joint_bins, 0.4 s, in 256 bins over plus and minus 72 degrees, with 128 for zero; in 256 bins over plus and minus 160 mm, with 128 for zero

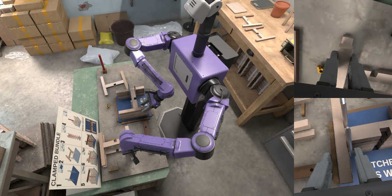R joints 101 3 72 119 16 119 88, 401 39 123, 69 -13 -72, -18 -98 1, 42. L joints 98 47 71 86 69 92 92, 565 270 81, 0 0 -100, 99 -12 0, 22. Torso joints 748. Base. Camera 567 557 1042, -19 -52 -83, -93 38 -2

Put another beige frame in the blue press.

128 128 128 128 128 128 128 115 131 128 128 129 128 131 127 0 128 128 128 128
